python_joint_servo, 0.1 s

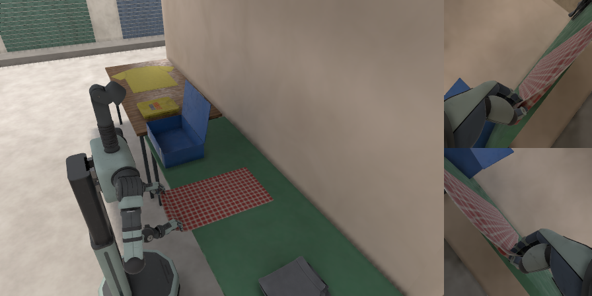R joints -17 44 104 114 -67 4 -161, 274 -144 29, 56 11 -82, 81 14 57, 0, tips 13 36 102, 18 47 105, 3 47 104, -11 44 102. L joints -18 44 106 114 -67 2 -161, 273 149 29, 57 -10 -81, -80 14 -58, 0, tips 14 -35 103, 17 -47 105, 3 -47 105, -11 -44 102. Torso joints 837. Base. Camera 16 -1151 1330, 37 72 -59, 90 -45 2
right.servo_j([-0.291, 0.769, 1.816, 1.989, -1.170, 0.064, -2.813])
right.gripper.move(0.000)
right.move_thumb(0.013, 0.036, 0.102)
right.move_index(0.018, 0.047, 0.105)
right.move_middle(0.003, 0.047, 0.104)
right.move_ring(-0.011, 0.044, 0.102)
left.servo_j([-0.317, 0.771, 1.844, 1.986, -1.163, 0.042, -2.814])
left.gripper.move(0.000)
left.move_thumb(0.014, -0.035, 0.103)
left.move_index(0.017, -0.047, 0.105)
left.move_middle(0.003, -0.047, 0.105)
left.move_ring(-0.011, -0.044, 0.102)
torso.move(0.837)
base.move(0.000, 0.000, 0.000)

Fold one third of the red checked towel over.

right.servo_j([-0.282, 0.803, 1.839, 2.108, -1.143, 0.185, -2.887])
right.gripper.move(0.001)
right.move_thumb(0.014, 0.043, 0.100)
right.move_index(0.017, 0.041, 0.103)
right.move_middle(0.003, 0.045, 0.104)
right.move_ring(-0.011, 0.043, 0.102)
left.servo_j([-0.295, 0.810, 1.851, 2.107, -1.143, 0.176, -2.884])
left.move_thumb(0.014, -0.043, 0.100)
left.move_index(0.017, -0.042, 0.103)
left.move_middle(0.004, -0.046, 0.104)
